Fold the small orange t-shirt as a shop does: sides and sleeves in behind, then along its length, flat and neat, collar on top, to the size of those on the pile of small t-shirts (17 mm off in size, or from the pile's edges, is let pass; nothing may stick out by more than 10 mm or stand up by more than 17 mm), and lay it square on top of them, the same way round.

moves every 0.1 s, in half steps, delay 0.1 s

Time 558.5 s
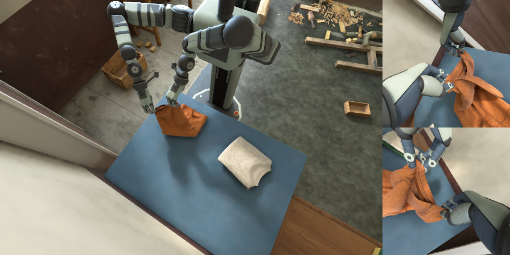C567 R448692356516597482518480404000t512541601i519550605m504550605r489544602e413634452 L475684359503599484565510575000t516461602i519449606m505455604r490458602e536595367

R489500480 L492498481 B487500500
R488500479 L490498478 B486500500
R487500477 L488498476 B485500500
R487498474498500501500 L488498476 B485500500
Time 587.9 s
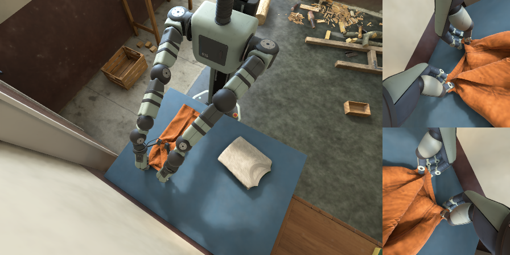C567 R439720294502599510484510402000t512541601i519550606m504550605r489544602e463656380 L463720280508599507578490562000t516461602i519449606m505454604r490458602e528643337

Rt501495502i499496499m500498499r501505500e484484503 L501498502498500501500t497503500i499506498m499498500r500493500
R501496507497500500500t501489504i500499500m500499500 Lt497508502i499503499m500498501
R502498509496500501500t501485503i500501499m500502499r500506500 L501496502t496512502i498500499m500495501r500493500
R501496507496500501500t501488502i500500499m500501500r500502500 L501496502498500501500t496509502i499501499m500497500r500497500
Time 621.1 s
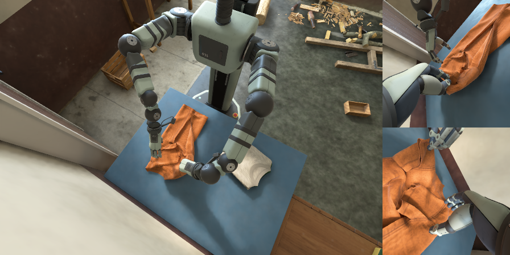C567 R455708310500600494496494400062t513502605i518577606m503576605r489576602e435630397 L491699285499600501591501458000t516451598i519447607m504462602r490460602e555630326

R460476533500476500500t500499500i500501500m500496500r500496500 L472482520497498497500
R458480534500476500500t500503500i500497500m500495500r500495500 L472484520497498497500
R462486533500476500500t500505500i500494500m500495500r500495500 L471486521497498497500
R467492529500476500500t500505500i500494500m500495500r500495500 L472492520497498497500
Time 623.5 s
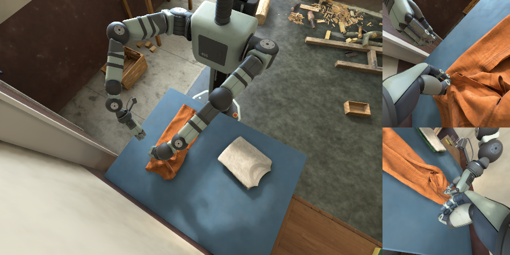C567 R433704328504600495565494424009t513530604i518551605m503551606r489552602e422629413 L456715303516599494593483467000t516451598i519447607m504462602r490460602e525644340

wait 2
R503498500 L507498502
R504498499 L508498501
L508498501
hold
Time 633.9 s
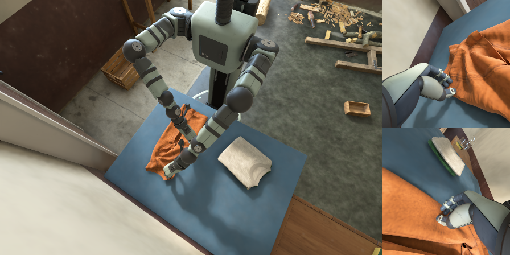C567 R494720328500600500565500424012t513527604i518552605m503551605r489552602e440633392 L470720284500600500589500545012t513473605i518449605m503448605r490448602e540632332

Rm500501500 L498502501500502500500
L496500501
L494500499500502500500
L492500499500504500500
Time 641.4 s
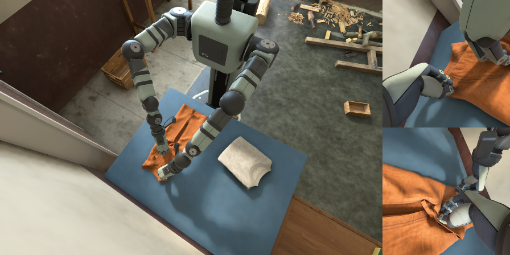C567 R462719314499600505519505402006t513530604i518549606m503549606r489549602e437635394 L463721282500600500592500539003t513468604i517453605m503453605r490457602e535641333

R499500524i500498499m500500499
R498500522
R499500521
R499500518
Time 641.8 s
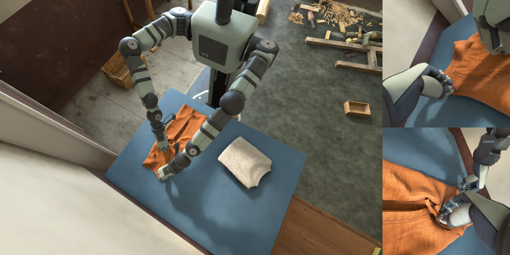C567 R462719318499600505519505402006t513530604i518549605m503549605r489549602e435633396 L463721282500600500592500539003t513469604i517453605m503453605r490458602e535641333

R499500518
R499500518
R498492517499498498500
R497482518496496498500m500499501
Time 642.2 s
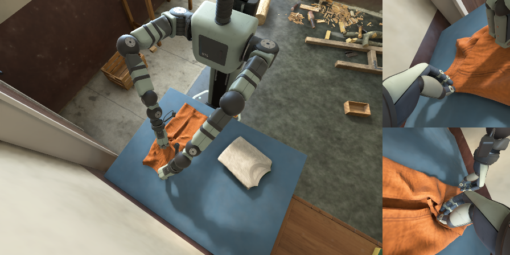C567 R461719321499600505519505402006t513530604i518549605m503549605r489549602e433632398 L463721282500600500592500539003t513469604i517453605m503453605r490458602e535641333

R495470517496494498500
R496464514496494498500i500499500
R499474508497496500500i500500501
hold
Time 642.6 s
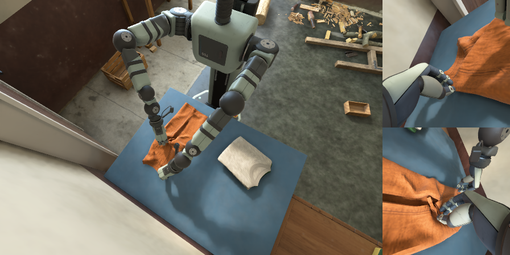C567 R460714325500600502523502403005t513530604i518548605m503548606r489549602e430629403 L463721282500600500592500539003t513469604i517453605m503453605r490458602e535641333

Ri500501500
hold
hold
R499486506497496500500
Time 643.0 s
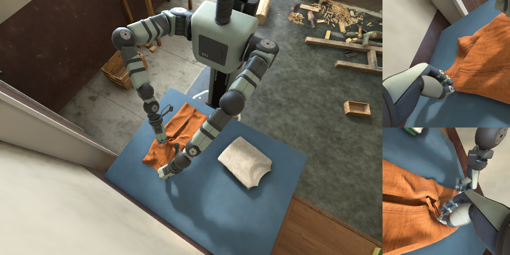C567 R460713325500600502523502403006t513530604i518548605m503548606r489549602e429628403 L463721282500600500592500539003t513469604i517453605m503453605r490458602e535641333

R499476508
R499480508497496500500
hold
hold
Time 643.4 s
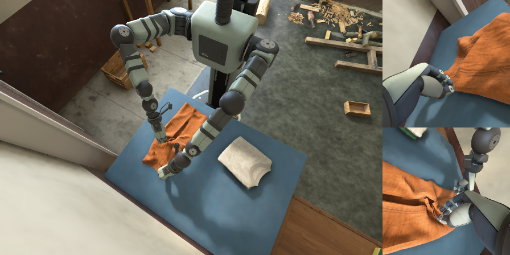C567 R460710326500600500525500403006t513530604i518549605m503548606r489549602e428627405 L463721282500600500592500539003t513469604i517453605m503453605r490458602e535641333

hold
hold
hold
R513496510500492500500t500497500i500503500m500503499r500503500 L501490504m500499500r500499500
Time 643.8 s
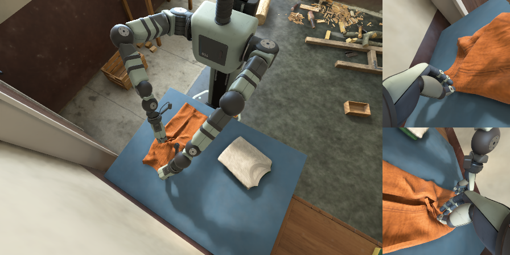C567 R460710326500600500526500403006t513530604i518549605m503548606r489549602e428627405 L463721282500600500592500539003t513469604i517453605m503453605r490458602e535641333

R524494520500486500500t500498500i500502500m500502499r500502500 L502480506500502500500t500501500i500499500r500496500
R531494526500482500500t500495500i500504500m500505500r500505500 L501470507500504500500t500505500i500495500m500495500r500490500
R538494531500480500500t500498500i500501500m500502500r500502500 L502466509t500502500i500498500m500498500r500493500
R540494534500480500500t500496500i500504500m500505500r500504500e495502507 L502470509498504501500t500505500i500495500m500496500r500492500
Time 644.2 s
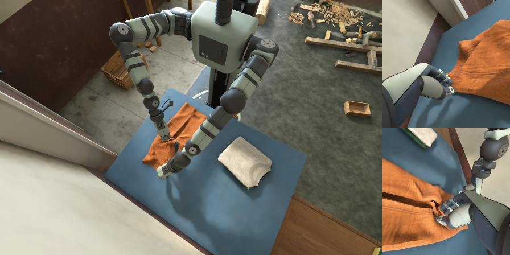C567 R465710329500600500535500406013t513527604i518552605m503552605r489553602e428626406 L463717282500600500593500537008t513471604i517451605m503450605r490452602e535638333

R539496533500480500500t500499500i500502500m500502500r500501500 L502478512t500502500i500498500m500499500r500497500
R538498528500480500500t500495500i500505500m500505500r500504500 L500488516500506500500t500505500i500495500m500496500r500495500
R540500527500480500500t500498500i500502500m500501500r500501500 L498494522500510500500t500502500i500498500m500498500r500498500
R541504529500480500500t500495500i500504500m500504500r500504500 L497498531500512500500t500504500i500496500m500496500r500496500
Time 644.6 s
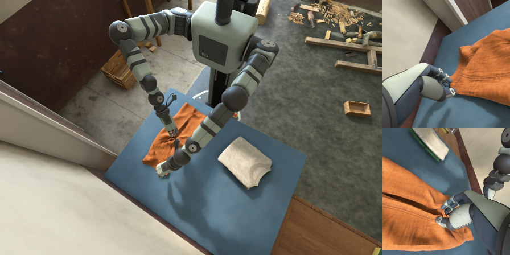C567 R473709336500600500549500413020t512523604i518556605m503556605r489556602e427625408 L463713285500600500594500534015t513475604i517447605m503447605r490446602e536634333

R543506527500480500500t500498500i500501500m500501500r500502500 L496500537500512500500t500502500i500498500m500498500r500498500
R543506527500478500500t500495500i500504500m500505500r500505500 L495498542500512500500t500503500i500497500m500496500r500497500
R540508527500478500500t500499500i500501500m500501500r500502500 L494498541500512500500m500498500
R536510525500478500500t500496500i500504500m500504500r500504500 L494498541500512500500t500503500i500497500m500497500r500497500
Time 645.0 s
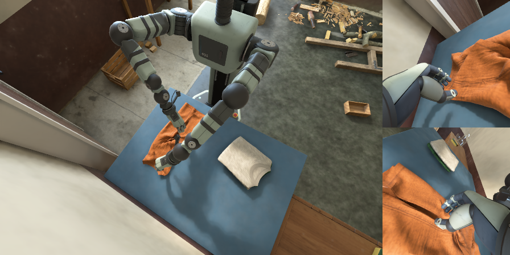C567 R481710341500600500561500421027t512519604i518559605m503559605r489560602e428625407 L462713292500600500597500525021t512478604i517443605m503443605r490443602e536630334

R531512519500478500500t500498500i500502500m500501500r500501500 L495500535500512500500i500498500r500498500
R521512514500480500500t500495500i500505500m500505500r500504500 L496498527500510500500t500503500i500497500m500497500r500497500
R515514509502482499500t500499500i500501500m500501500r500501500 L499500518500510500500
R508518507502488499500t500496500i500504500m500504500r500504500 L500504510t500502500
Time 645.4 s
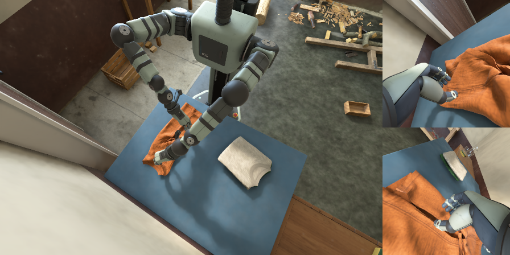C567 R486713344500600500571500430033t512517604i518562605m503562605r489562602e429626405 L460713298500600500598500518026t512480604i517441605m503441605r490440602e535628335

R505522503500494500500t500498500i500501500m500501500r500501500 L501514504
R501526502t500495500i500505500m500505500r500505500 L503524503
R501530502t501499500i500501500m500501500r500501500 L503528503
R501526502t501496500i500504500m500504500r500504500 L501524502
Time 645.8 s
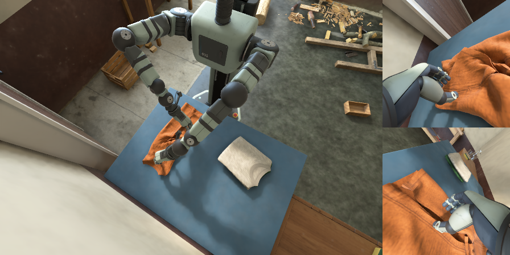C567 R487718345500600500575500434041t512513604i518566605m503566605r489567602e430628403 L460717299500600500599500516029t512482604i517439605m503439605r490439602e535630335

R501518502t500494500i500506500m500506500r500506500 L501518502
Rt500490500i500509500m500509500r500509500 L503508500
Rt500490500i500510500m500510500 L503502497
R500506503t500490500i500509500m500509500 L503500495
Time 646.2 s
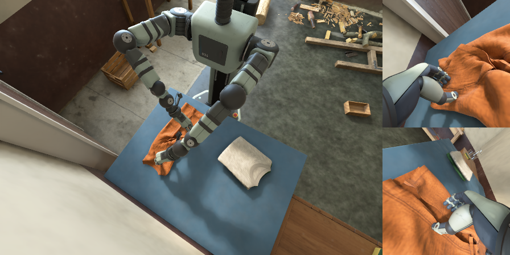C567 R487721345500600500575500434052t512508604i518572605m503572605r489574602e430631402 L460720299500600499599500516030t512482604i517439605m503439605r490439602e534633335

Ri500506499 L504500492
Rt501493499i500504499m500505500 L505500491
L504498489
Rm501503501 L504498486
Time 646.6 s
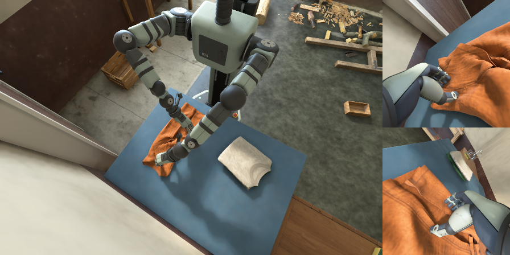C567 R487721345500600500575500434063t512503604i518578605m503577605r489576602e430631402 L461721297500600500599500516030t512482604i517439605m503439605r490439602e535634334

Rm501502501 L504500486
Rt500497500i500500501m500501501 L506500488
Rt500498501i500499501m500501501 L506498488
Rt500506501i500495501m500499501r500497500 L506498488
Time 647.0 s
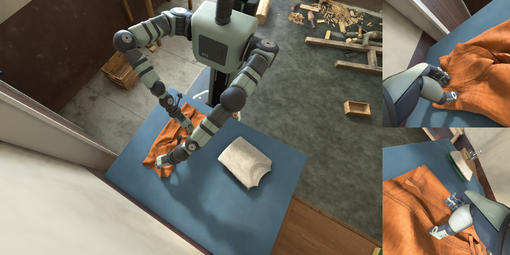C567 R487721345500600499575499434066t513500604i518579605m504577605r489576602e430631402 L461721294500600500599500516030t512482604i517439605m503439605r490439602e535636334

Rt500515500i500490500m500496500r500495500 L504498489
Rt501527498i500484500m500493500 L502498490
Rt502534494i499480498m500490499 L502498493
Rt502524495m500490499r500495500 L503500497
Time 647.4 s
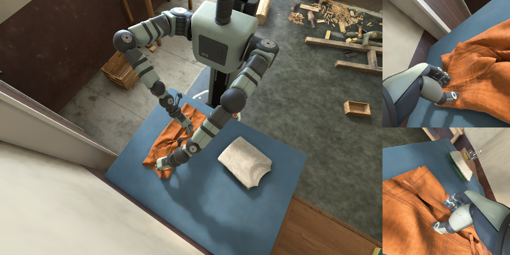C567 R487721345500600500575499434041t513516604i518568606m504572605r489572602e430631402 L462720291500600500599500516030t512482604i517439605m503439605r490439602e535637333

Rt501509498i500489498m500490499r500492500
Rt500498501m500493500r500490500
Rt499494502i501497500r500489500
Rt499494502m500497501r500490500
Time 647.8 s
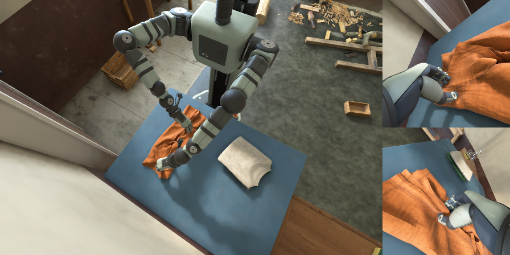C567 R487721345501600500575499434015t514531601i517556604m504560604r489563602e430631402 L462721291500600500599500516030t512482604i517439605m503439605r490439602e535638333

Rt499494502i500500501
Rt499495502r500496500
Rr500497500
hold
Rr500498500
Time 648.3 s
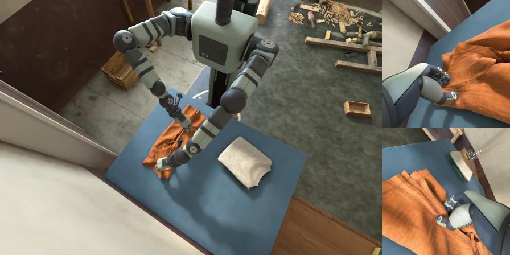C567 R487721345501600500575499434018t513526603i517555605m504558605r489554603e430631402 L462720291500600500599500516030t512482604i517439605m503439605r490439602e535638333

Rt500497501
hold
hold
Rr500498499
hold
hold
hold
hold
hold
hold
Rt500496501
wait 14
R498504504t500496501i500502501m500501501r500501500
R498502504m500500501r500503500
Rt500492501i500506501m500503501r500509500e496510501
R498502504t500496500i500503500m499500500r500506500
R500500503t499493500i500506500m500503500r500507500
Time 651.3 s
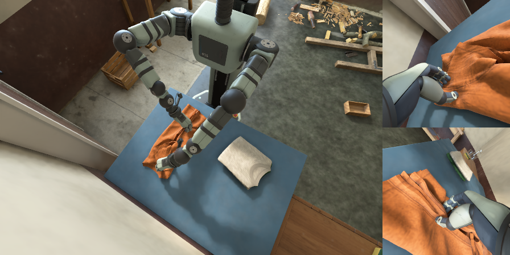C567 R487721345500600500575500434022t513523604i517556605m504559605r489556602e429631402 L462720291500600500599500516030t512482604i517439605m503439605r490439602e535638333

Rt499496500i500503500m500500499r500501500
Rt499493500i500506500m500504500r500503500
Rt500490500i500509500m500507500r500506500
Rt500486500i501513500m500512500r500509500
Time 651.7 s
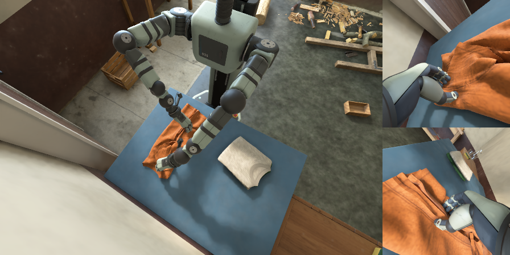C567 R487720345500600500575500434031t512518604i517561605m503561605r489561602e429631403 L462721291500600500599500516030t512482604i517439605m503439605r490439602e535638333

Rt500483499i501516499m500515499r500511500
Rt500482499i501517499m500516499r500511500
Rt501486498i500513498m500513499
R501498502
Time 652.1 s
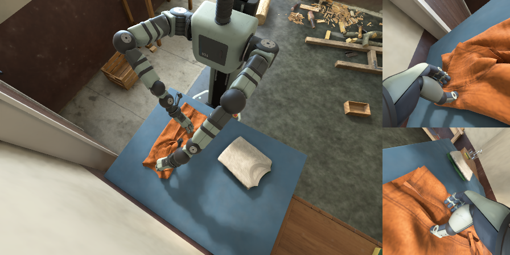C567 R487721345500600500575500434065t512500604i518579605m503577604r489573602e429631403 L462720291500600500599500516030t512482604i517439605m503439605r490439602e535638333

Rt500503501i499498501m500501501
Rt500521502i499486502m500492501r500497500
Rt501535500i499478502m500487501
Rt503543493i500475499m500485499
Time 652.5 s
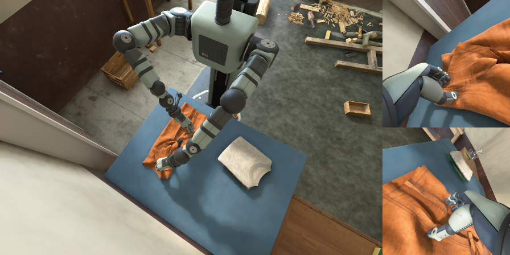C567 R487720345500600500575500434069t513499604i517580605m503581605r489576602e429631403 L462721291500600500599500516030t512482604i517439605m503439605r490439602e535638333

Rt502529493m500489499r500498500
Rt501507498i500496500m500497500r500499500
R503500500t498479504i500512501m500506501r500502500
Rt498466505i500519501m500510501r500505500
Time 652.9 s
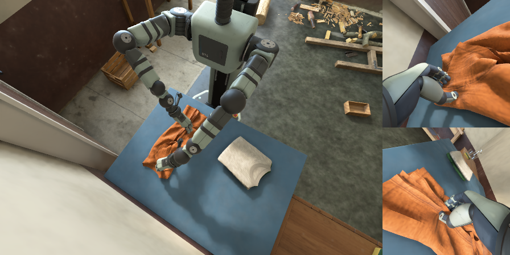C567 R487720345500600500575500434013t515537600i517558605m503567604r489573602e429631403 L462720291500600500599500516030t512482604i517439605m503439605r490439602e535638333

Rt498471503i500517500m500509501
Rt499480500i500513499m500506500
Rt500488499i500508499m500504500
Rt500492499i500504499
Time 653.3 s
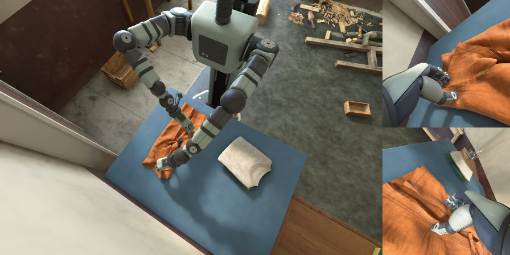C567 R487720345500600500575500434061t512504605i517578606m503577605r489578602e429631402 L462720291500600500599500516030t512482604i517439605m503439605r490439602e535638333

Ri500499500
Rt500506501i500496501m500498500r500497500
Rt501518501i500491501m500495500r500496500
Rt501528499i500486501m500492500
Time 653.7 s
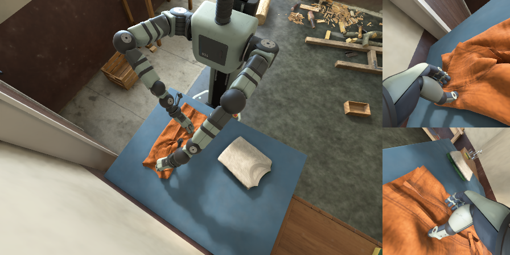C567 R487720345500600500575500434069t512498604i517580605m503579605r489577602e429631402 L462721291500600500599500516030t512482604i517439605m503439605r490439602e535638333

Rt501525497i500487500m500493499r500497500
Rt501514497i500490499m500492499r500495500
R501500502i500492498m500492499r500494500
Rt500495501i500499500m500498501r500498500
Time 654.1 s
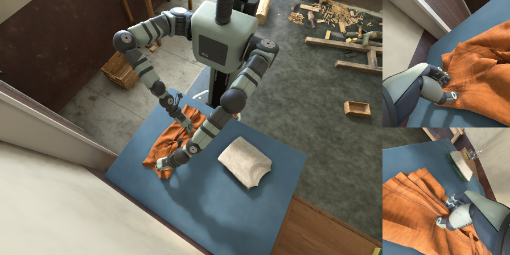C567 R487720345500600500575500434030t513525603i517566606m503569604r489572602e429631402 L462721291500600500599500516030t512482604i517439605m503439605r490439602e535638333

Rt499483502i500509500m500507501r500505500
Rt499476502i500515501m500512501r500509500
Rt499479501i500514500m500511500r500508500
Rt500484499i500510499m500508500
